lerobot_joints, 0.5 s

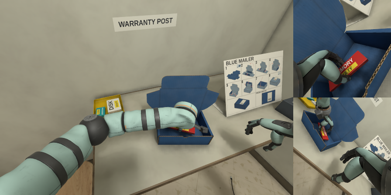R joints 18 91 -3 127 98 -68 43, 440 -319 143, 0 0 -100, 93 38 0, 48, tips 12 9 105, 18 70 105, 3 70 105. L joints 80 15 -65 82 64 -99 102, 545 -91 43, 0 1 -100, -99 14 0, 34, tips 11 -16 104, 18 -62 105, 4 -63 105. Torso joints 208. Base. Head 8 30. Camera 173 10 519, 76 12 -64, 13 -99 -2
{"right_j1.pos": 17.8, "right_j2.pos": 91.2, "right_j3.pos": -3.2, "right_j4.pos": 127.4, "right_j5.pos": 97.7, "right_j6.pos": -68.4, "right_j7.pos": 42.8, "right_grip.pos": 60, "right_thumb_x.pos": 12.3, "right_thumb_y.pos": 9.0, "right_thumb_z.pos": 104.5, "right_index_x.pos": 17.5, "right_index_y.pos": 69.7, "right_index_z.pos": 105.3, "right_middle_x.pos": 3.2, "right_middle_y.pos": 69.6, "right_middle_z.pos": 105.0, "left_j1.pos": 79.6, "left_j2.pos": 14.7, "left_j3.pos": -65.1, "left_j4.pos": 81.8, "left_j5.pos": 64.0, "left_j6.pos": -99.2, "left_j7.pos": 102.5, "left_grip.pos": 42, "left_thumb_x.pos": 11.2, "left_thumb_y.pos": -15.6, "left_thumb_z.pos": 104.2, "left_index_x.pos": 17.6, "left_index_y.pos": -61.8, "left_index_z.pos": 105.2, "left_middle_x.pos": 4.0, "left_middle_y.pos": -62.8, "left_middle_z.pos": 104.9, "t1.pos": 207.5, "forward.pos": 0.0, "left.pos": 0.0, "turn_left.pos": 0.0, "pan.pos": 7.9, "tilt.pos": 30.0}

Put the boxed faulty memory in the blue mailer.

{"right_j1.pos": 17.9, "right_j2.pos": 91.1, "right_j3.pos": -3.3, "right_j4.pos": 127.3, "right_j5.pos": 97.7, "right_j6.pos": -68.4, "right_j7.pos": 42.8, "right_grip.pos": 59, "right_thumb_x.pos": 12.5, "right_thumb_y.pos": 8.8, "right_thumb_z.pos": 104.5, "right_index_x.pos": 17.5, "right_index_y.pos": 69.3, "right_index_z.pos": 105.2, "right_middle_x.pos": 3.2, "right_middle_y.pos": 69.7, "right_middle_z.pos": 105.0, "left_j1.pos": 77.4, "left_j2.pos": 13.8, "left_j3.pos": -66.8, "left_j4.pos": 79.9, "left_j5.pos": 60.1, "left_j6.pos": -95.5, "left_j7.pos": 101.5, "left_grip.pos": 24, "left_thumb_x.pos": 12.6, "left_thumb_y.pos": -35.3, "left_thumb_z.pos": 99.4, "left_index_x.pos": 17.7, "left_index_y.pos": -49.7, "left_index_z.pos": 103.2, "left_middle_x.pos": 4.2, "left_middle_y.pos": -55.3, "left_middle_z.pos": 102.6, "t1.pos": 207.6, "forward.pos": 0.1, "left.pos": 0.0, "turn_left.pos": 0.0, "pan.pos": 7.7, "tilt.pos": 30.0}
